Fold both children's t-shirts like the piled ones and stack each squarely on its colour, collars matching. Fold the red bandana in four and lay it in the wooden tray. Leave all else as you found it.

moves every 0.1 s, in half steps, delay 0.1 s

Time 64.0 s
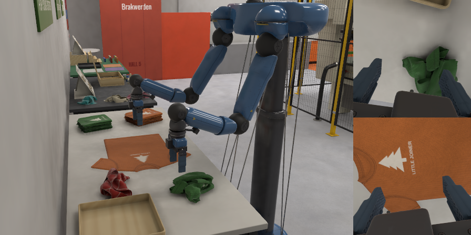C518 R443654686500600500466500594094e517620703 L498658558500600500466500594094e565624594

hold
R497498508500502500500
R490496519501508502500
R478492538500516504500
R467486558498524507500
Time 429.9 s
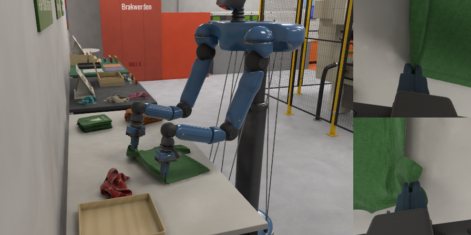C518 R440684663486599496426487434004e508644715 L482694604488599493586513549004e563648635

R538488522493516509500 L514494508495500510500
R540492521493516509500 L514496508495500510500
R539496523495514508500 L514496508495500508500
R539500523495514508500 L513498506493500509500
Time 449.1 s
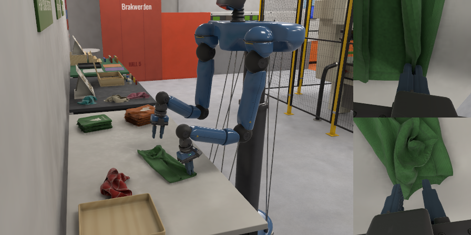C518 R470678690485599496405485472033e535654736 L514700623515598509585482549004e581653643

R513494510499490503500
R506498504
hold
hold
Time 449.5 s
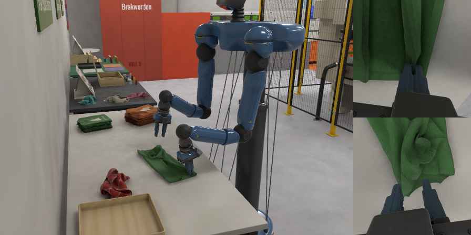C518 R472677692484599494407483466033e538654739 L514700623515598509585482549004e581653643

hold
R499500498502496499500
R500500494502490499500
R498500490502482499500
R497500486504476500500
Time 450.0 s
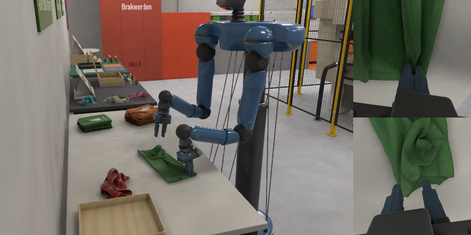C518 R472677691485599494409484461033e538654739 L514700623515598509585482549004e581653643

R498500484504472500500
R497502482504472499500
R496504484504470499500
R496504484504470499497
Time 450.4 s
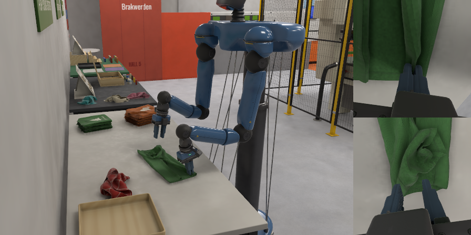C518 R471677687486599494419486443033e535654737 L514700623515598509585482549004e581653643

R498504484504470499500
R498504484504470499500
R499506485503470501500
R497508486503472501500
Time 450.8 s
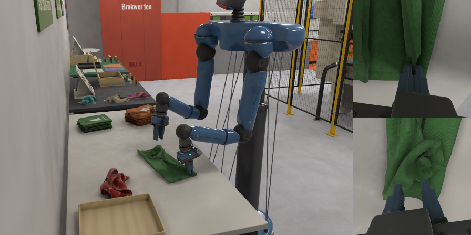C518 R471678684488599494435488425030e533654734 L514700623515598509585482549004e581653643

R497508486504472499500
R497506486504470499500
R497506486504470499500
R497508486504470499497
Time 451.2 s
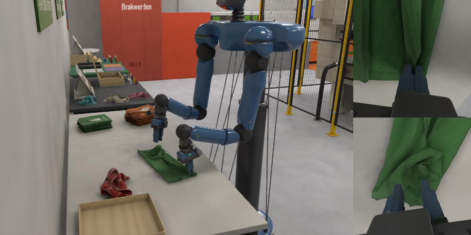C518 R470680681490599495453491412030e531653733 L514700623515598509585482549004e581653643

R498510488504470500500
R498508488504470500500
R498508488504472499500
R498510488504472499500
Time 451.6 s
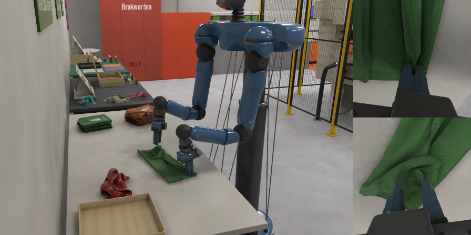C518 R470682678492600496475494403027e529653731 L514700623515598509585482549004e581653643

R498512488503472497500
R497512486503474497500
R497514486503476497500
R498518488503476497500
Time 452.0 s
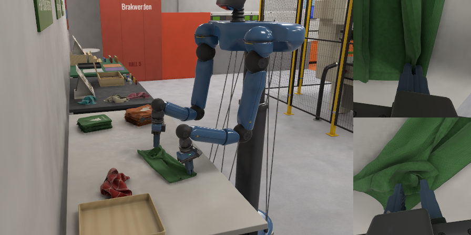C518 R469685675495600497495497400027e527652729 L514700623515598509585482549004e581653643

R498520490502474495500
R498520490502474495500
R500518494503476497500
R500518496503478497500
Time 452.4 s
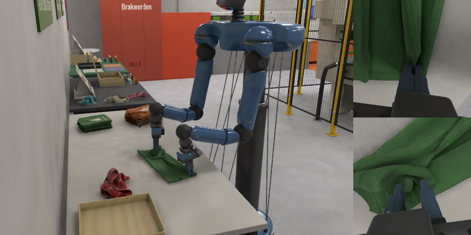C518 R468690673499600499514499401027e525652726 L514700623515598509585482549004e581653643

R501518497503486497500
R500518500
R500518500
R501520502
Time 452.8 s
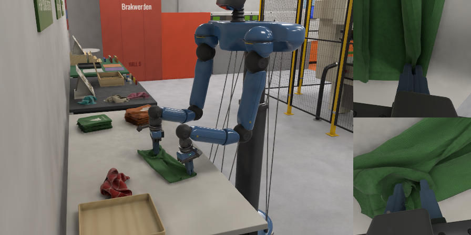C518 R468694672501600501522501403027e525652726 L514700623515598509585482549004e581653643

R501518502
R500516500
R500512500500500500497
R500508500499500503496
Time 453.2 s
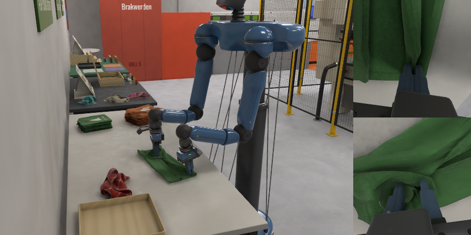C518 R468698672501600501522501402027e525652726 L514700623515598509585482549004e581653643

R500504500499500503508
R502500499500500500500
hold
R500500500
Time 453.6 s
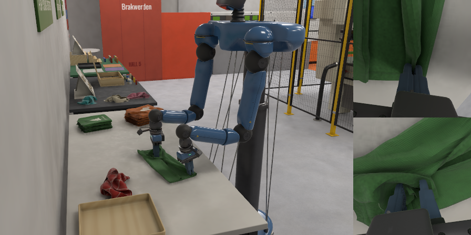C518 R469698672500600500522500402025e526652727 L514700623515598509585482549004e581653643

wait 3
R500500500500500500490
R500502500500500500490
R500502500500500500490
hold
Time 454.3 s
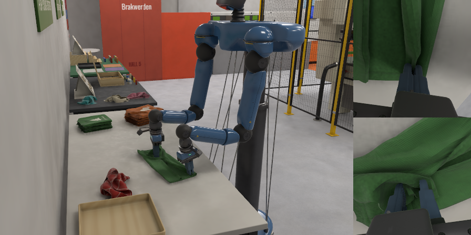C518 R468699672500600500522500402025e526652727 L514700623515598509585482549004e581653643

hold
R500500500500500500493
R500500500500500500493
R500500500500500500493
hold
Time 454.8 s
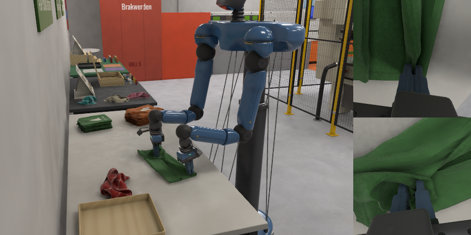C518 R468699672500600500522500402015e526652727 L514700623515598509585482549004e581653643

hold
R500500500500500500495
hold
hold
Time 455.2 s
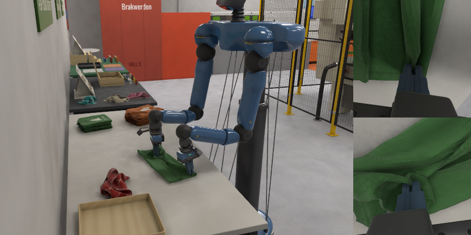C518 R468699672500600500522500402003e526652727 L514700623515598509585482549004e581653643

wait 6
R500494500
R501486502499500503500 L502498499
R501476502496500506500 L503494501499500503500
R503468503495500508500 L503492501498500505500
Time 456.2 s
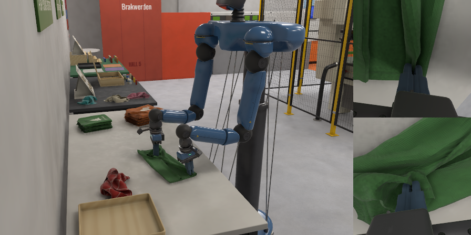C518 R468697672499600500522500402003e526652727 L515699623515598509585483549004e581653643

R504464505495500508500 L505492502498500505500
R505464507495500508500 L505494502498500505500
R505464507495500510500 L503492503498500505500
R507466506495500510500 L505492502497500503500
